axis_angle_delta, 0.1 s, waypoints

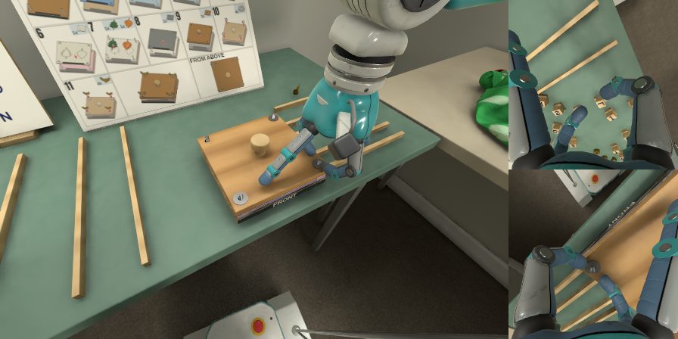R 311 -190 843, -1 5 -100, 99 14 0, 26, tips 0 -20 111, 96 0 109, 0 20 112, -95 0 109. L 295 343 929, 0 1 -100, -94 -34 0, 26, tips 0 20 111, 95 0 110, 0 -20 111, -90 0 114. Base. Head -20 50. Camera 149 -26 1076, 60 -22 -77, -34 -94 0

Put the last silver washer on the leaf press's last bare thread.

right position: 0.0 0.0 0.8; rotation: 0.19 0.58 -0.79 0.4; gripper: 2.6; thumb: 0.0 0.0 0.0; index: -0.1 0.0 0.1; middle: 0.0 0.0 0.0; ring: 0.0 0.0 0.0
left position: 0.0 0.0 0.0; gripper: 2.6; thumb: 0.0 0.0 0.0; index: 0.1 0.0 -0.1; middle: 0.0 0.0 0.0; ring: -0.4 0.0 -0.3
base: 0.0 0.0 0.0
